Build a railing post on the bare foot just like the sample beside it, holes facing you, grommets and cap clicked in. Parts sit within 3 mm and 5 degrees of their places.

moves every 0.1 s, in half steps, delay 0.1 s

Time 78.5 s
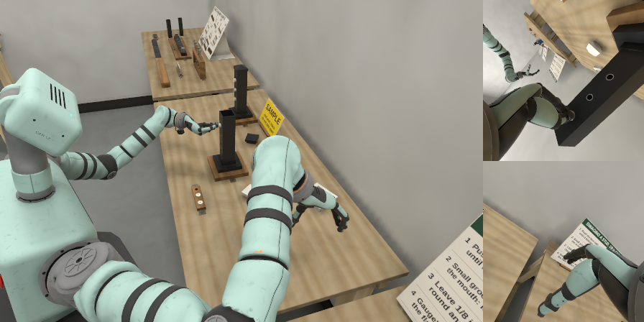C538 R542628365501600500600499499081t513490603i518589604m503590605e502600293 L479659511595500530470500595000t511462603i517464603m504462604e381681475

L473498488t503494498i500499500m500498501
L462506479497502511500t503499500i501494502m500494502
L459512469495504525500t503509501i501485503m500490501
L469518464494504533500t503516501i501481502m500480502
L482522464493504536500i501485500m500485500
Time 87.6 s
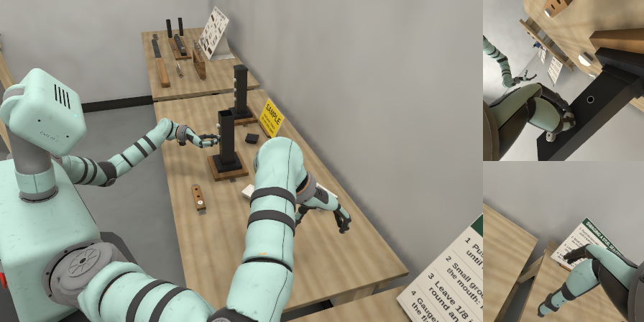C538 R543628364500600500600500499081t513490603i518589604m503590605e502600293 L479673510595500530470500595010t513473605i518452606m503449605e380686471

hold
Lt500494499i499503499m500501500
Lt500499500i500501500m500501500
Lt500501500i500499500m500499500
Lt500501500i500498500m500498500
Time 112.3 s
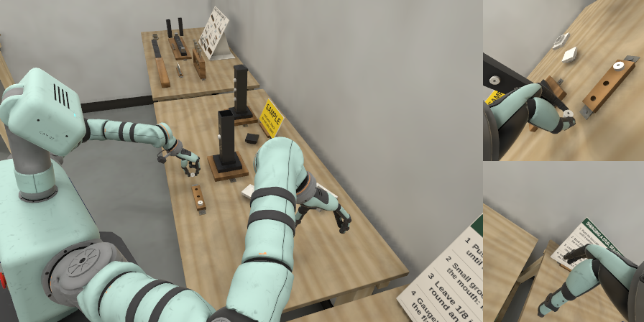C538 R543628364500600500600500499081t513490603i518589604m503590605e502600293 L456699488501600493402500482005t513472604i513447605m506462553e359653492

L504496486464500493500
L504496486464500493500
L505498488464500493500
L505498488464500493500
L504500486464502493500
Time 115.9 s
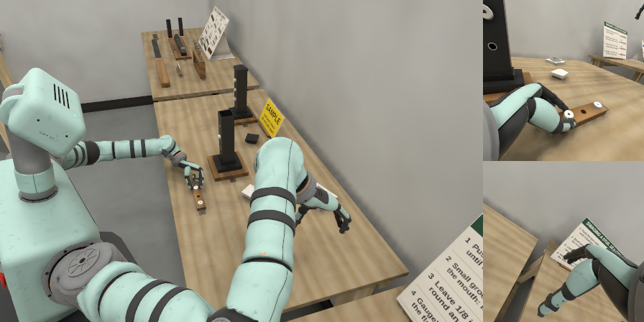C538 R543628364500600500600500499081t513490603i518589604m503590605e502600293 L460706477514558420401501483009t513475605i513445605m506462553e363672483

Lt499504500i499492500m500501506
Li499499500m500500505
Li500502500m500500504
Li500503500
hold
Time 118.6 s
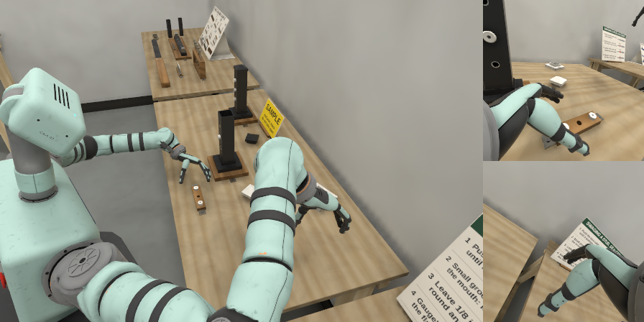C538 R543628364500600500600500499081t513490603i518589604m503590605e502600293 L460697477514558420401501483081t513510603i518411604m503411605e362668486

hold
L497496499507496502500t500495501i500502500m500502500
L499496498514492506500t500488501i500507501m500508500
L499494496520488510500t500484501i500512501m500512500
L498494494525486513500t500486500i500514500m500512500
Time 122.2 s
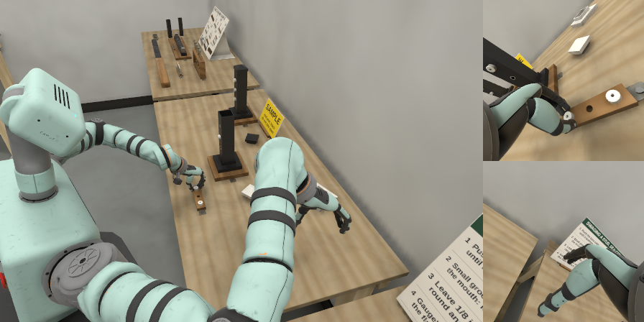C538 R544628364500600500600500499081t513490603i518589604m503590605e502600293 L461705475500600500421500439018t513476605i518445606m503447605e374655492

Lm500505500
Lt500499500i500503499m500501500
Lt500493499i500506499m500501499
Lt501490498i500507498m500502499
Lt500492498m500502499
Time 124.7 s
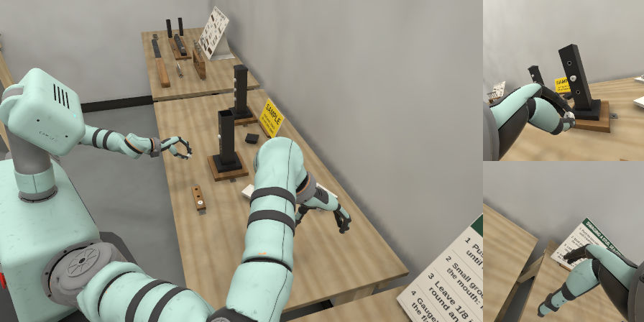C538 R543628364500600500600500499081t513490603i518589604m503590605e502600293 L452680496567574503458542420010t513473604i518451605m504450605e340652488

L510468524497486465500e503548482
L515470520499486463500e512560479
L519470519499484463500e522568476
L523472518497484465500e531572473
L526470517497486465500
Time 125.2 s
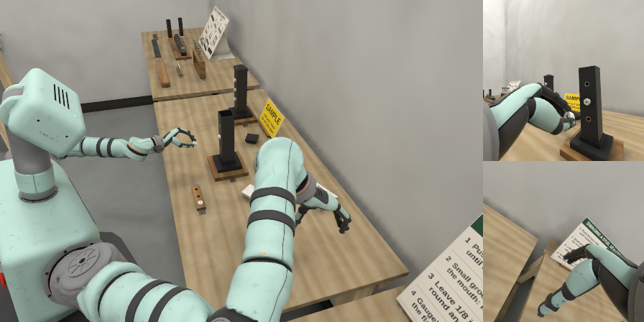C538 R543628364500600500600500499081t513490603i518589604m503590605e502600293 L457671503587548512484549414010t513473604i518451605m504450605e341665483

L531472511497486465500
L532474509497486463500
L534474508497486463500
L534474508499486465500e573568447
L534474508498488467500e579566439
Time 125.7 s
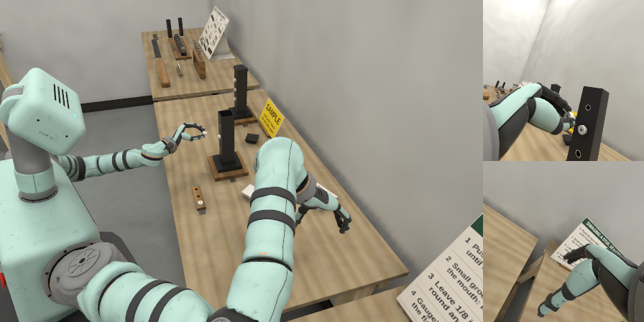C538 R544628364500600500600500499081t513490603i518589604m503590605e502600293 L467663506596518523512547413010t513473604i518451605m504450605e354683474

L532478509497488472500e579554439
L532484509500492479500e570534450
L532490507500496487500e558518465
L518496503e536508480
L504496501499498498500t502489497i499506498e515502493
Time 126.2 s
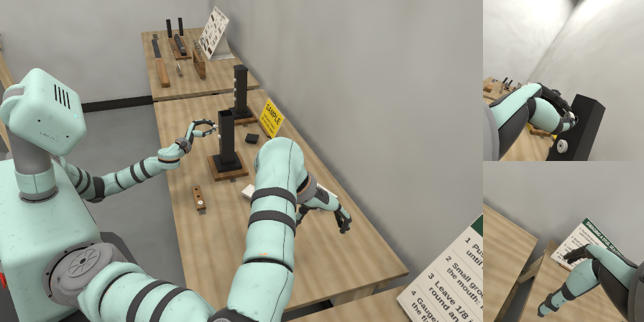C538 R544628364500600500600500499081t513490603i518589604m503590605e502600293 L476659509596500529526542413010t513473604i518451605m504450605e373695460

L498496501t502492498i499505498m500504498
hold
hold
Lt501491497
hold
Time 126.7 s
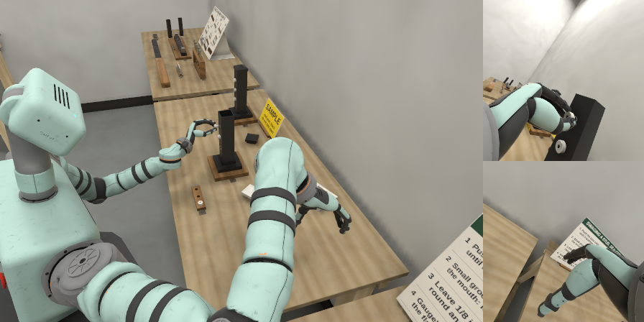C538 R544628364500600500600500499081t513490603i518589604m503590605e502600293 L476659509595500530527542413011t514474604i518450605m503450605e374695459

L499498503
L501498502
L503498501
L503498501
L505496503
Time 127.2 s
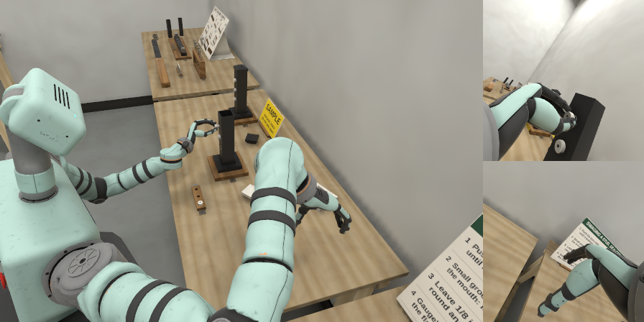C538 R544628364500600500600500499081t513490603i518589604m503590605e502600293 L477659510595500530527542413011t514474604i518450605m503450605e375695459

L507496502
L507498502
L505496503t500491498m500503499
L503496501
hold
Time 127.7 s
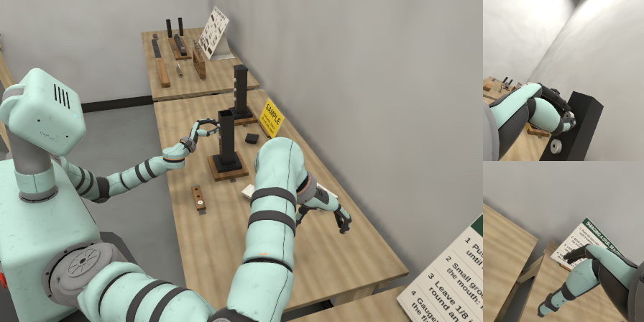C538 R544628364500600500600500499081t513490603i518589604m503590605e502600293 L479659510595500530527542413011t514474604i518450605m503450605e377695460

hold
Lt500493498i500504499m500503499
Lt500498500i500501500m500501500
Lt500501500i500499500m500499500
Lt500501500i500499500m500499500
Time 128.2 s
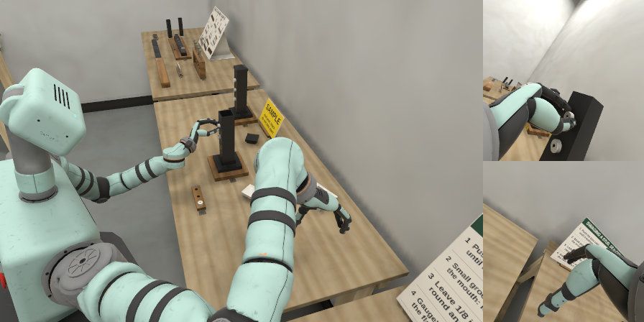C538 R544628364500600500600500499081t513490603i518589604m503590605e502600293 L480659510595500530527542413012t513475605i518450605m503450605e377695460

Lt500502500i500498500m500498500
Lt500502500i500498500m500497500
Lt500506500i500494500m500493500
Lt500505500i500494500
Lt500505500
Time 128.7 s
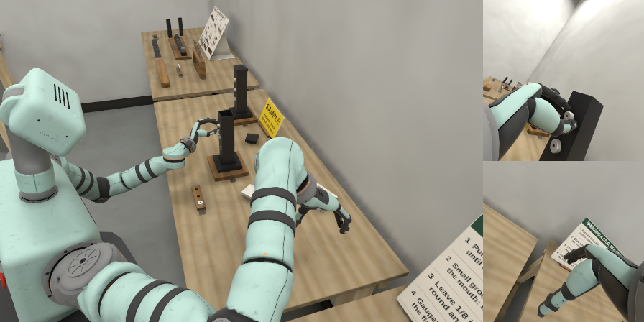C538 R544628364500600500600500499081t513490603i518589604m503590605e502600293 L480659510595500530527542413021t513479605i518445605m503444605e377695460

Lt500502500
L496496499
L486498496t500499500
L479498494
L484496495
hold
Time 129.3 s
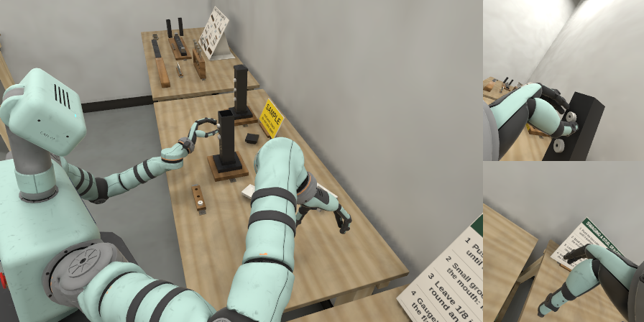C538 R544628364500600500600500499081t513490603i518589604m503590605e502600293 L477659510595500530527542413026t513481605i518442605m503442605e375695459

hold
Lt499497500i500503500m500503500
Lt499494500i500505500m500505500
Li500505500m500505500
Lt500495500i500505500m500505500
Lt500495500i500505500m500505500
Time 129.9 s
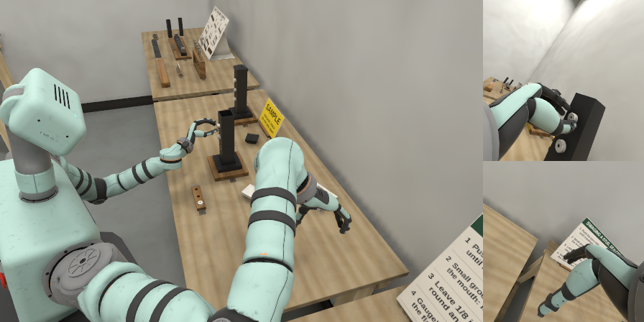C538 R544628364500600500600500499081t513490603i518589604m503590605e502600293 L477659510595500530527542413018t512476605i518446605m503446605e375696459

Lt500495500i500505500m500505500
Lt500495500i500505500m500506500
Lt500495500i500506500m500506500
Lt500495500i500506500m500506500
Lt500495500i500505500m500505500
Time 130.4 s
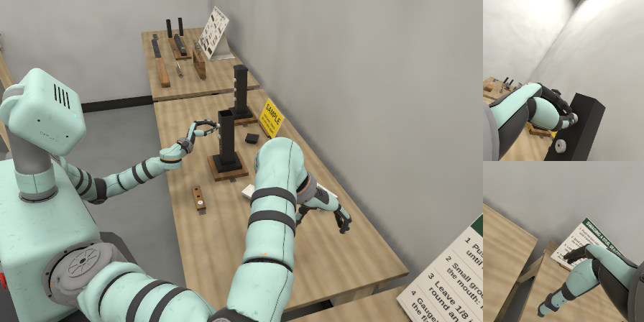C538 R544628364500600500600500499081t513490603i518589604m503590605e502600293 L477659509595500530527542413003t513469605i518453606m503454606e375696459

L498496501t500496499i500504499m501502499
L503496503t502484493i499512495m501506497
L509498503t504473486i498519491m501510495
L512498505t503478490i498515493m500507496
L512498505t502489495i498509496m500503498
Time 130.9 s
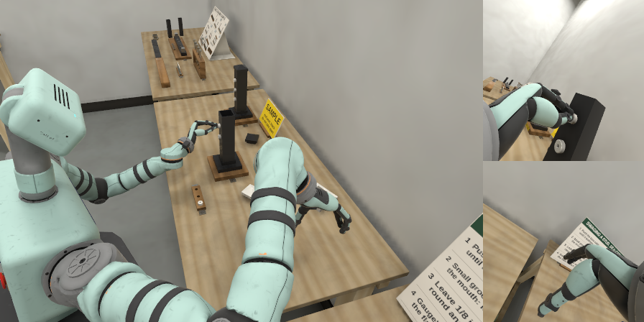C538 R544628364500600500600500499081t513490603i518589604m503590605e502600293 L478659510595500530527542413000t512462603i519459605m504460604e376695459

L516498505t501499499i500502499m500499500
L521500508t503487494i499510496m501503499
L521500506t505474485i498518490m501508496
Lt507468480i497522487m501511494
hold
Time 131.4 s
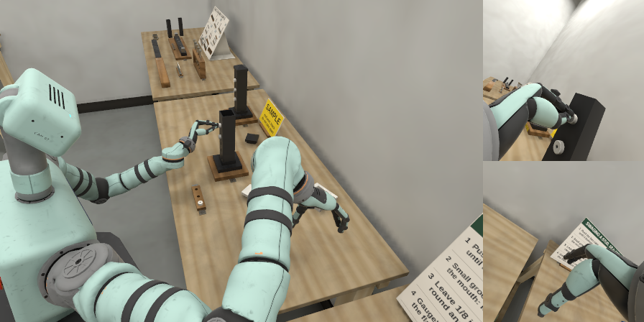C538 R542628364501600500600499499081t513490603i518589604m503590605e502600293 L479659511595499530528542414000t511461603i518461605m504460604e378695459

L520502504i497521487
L516502503
L495500497t506473483i498519489m500509495e487500506
L474500490499500504500t506474484i498518489e466504505
L460504475498500513500t504484491i499509495m500502498e455504504
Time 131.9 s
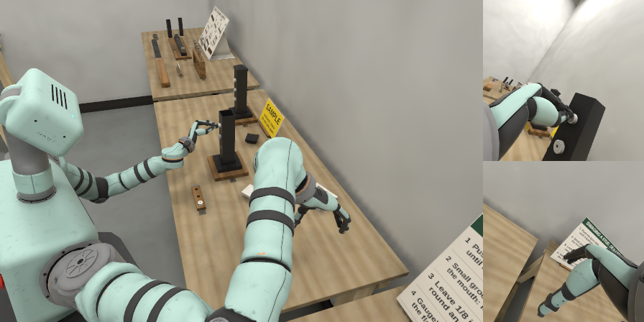C538 R544629364500600500600500499081t513490603i518589604m503590605e502600293 L478659510595500530527542413000t511459602i518462604m504460604e377695460

L459508458495502523500t502505500i500492501m500490501
L471516455491502530500t502520502i501480501m500486501
L486522456491502537500t502522503m499483502
L497526457491502538500i501485501m499488501
L499526458491502537500e506496504
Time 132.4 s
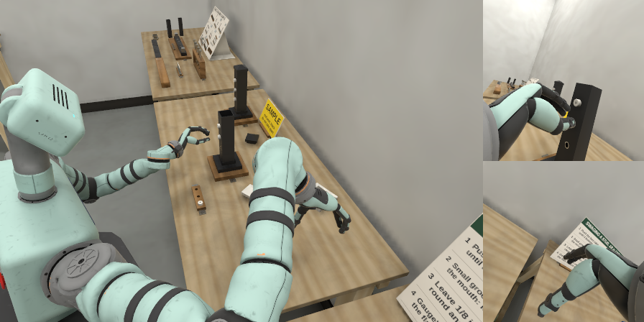C538 R543628364500600500600500499081t513490603i518589604m503590605e502600292 L471665499592527528515542410018t512476604i518445605m504444606e368696460

L497526457489502537500i500497500e513498502
L495524458491502537500
L496522455490502535500
L497522457490502535500
L497524459491502537500
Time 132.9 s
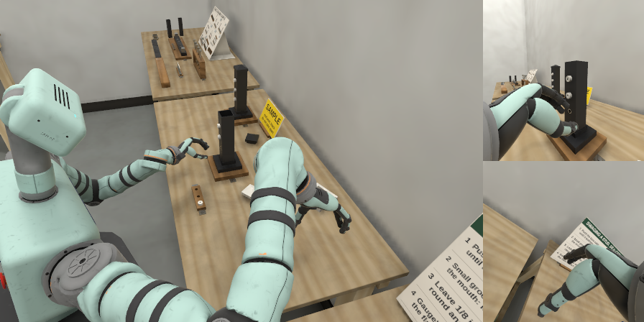C538 R543628364500600500600500499081t513490603i518589604m503590605e502600293 L470674487578559523500536407028t512481605i518440605m503440606e372697458

L497526459489502537500e544506473
L497526457489502537500
L497524457491502537500
L497526459491502537500e548500474
L497526459489502537500e544492488
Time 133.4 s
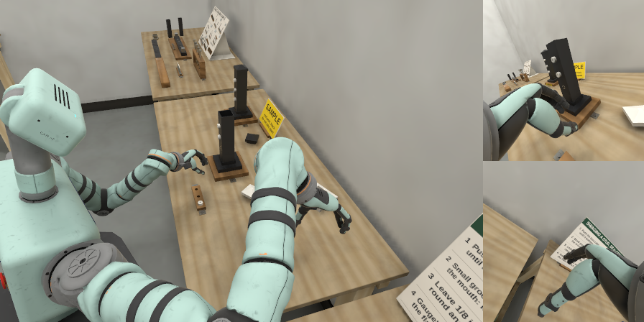C538 R544628364500600500600500499081t513490603i518589604m503590605e502600293 L469683475553584514487525404028t512481605i518440605m503440606e383699449

L497526459491500537500e546492479
L497526459491500537500e547498458
L497528459491502537500
L499526458491502537500
L498526461490502535500e542492447
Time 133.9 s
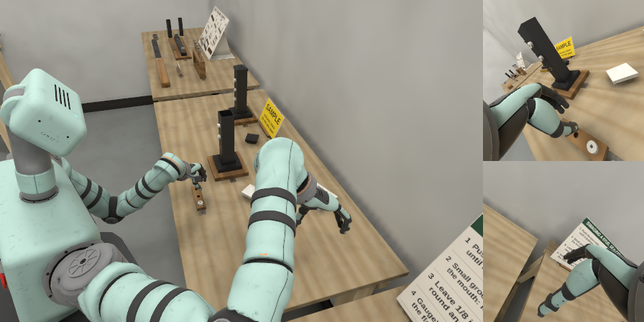C538 R544628364500600500600500499081t513490603i518589604m503590605e502600293 L468691464521598506480510403028t512481605i518440605m503440606e395699439

L497526465491500530500e530492463
L496528476494500521500e512496486
L498530488497500511500e498500507
L497520497497500505500e495500512
hold
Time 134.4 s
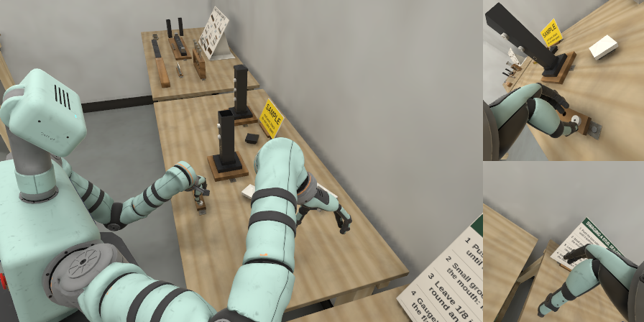C538 R544628364500600500600500499081t513490603i518589604m503590605e502600293 L467700457500600500478501402028t512481605i518440605m503440606e400698432

L497498499500500500500
hold
hold
L498508501
L498518501
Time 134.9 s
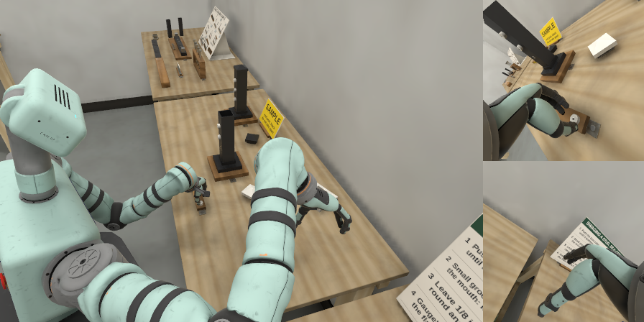C538 R544628364500600500600500499081t513490603i518589604m503590605e502600293 L467700456500600500478500402028t512481605i518440605m503440606e400698432

L496520501
L496516501
L497508499
hold
hold
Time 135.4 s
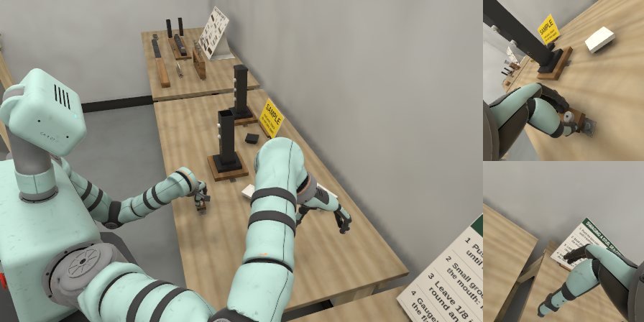C538 R544628364500600500600500499081t513490603i518589604m503590605e502600293 L467705456500600500478500402028t512481605i518440605m503440606e397699434

L498498501t500495500i500502500m500504500
Lt500493500i500504500m500506500
Li500504500
Lt500494500i500504500m500506500
Lt500494499i500504500m500506499
Lt500493499i500504500m500506499
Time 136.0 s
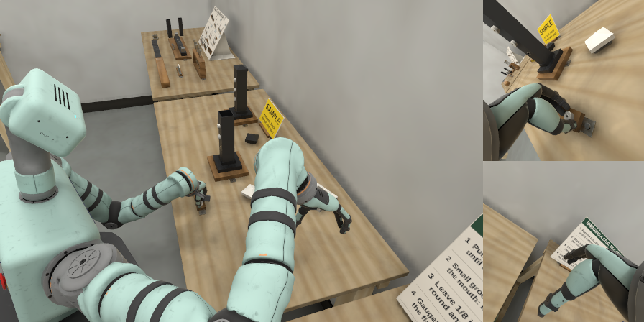C538 R544628364500600500600500499081t513490603i518589604m503590605e502600293 L467705456500600500478500402018t513476605i518444605m503446606e397699434

Lt500493499i500505500m500501499
Lt500499500i500505500
Li500505500m501500500
Lt500494498i499502499m501503499
Lt501488497i499505498m501505499
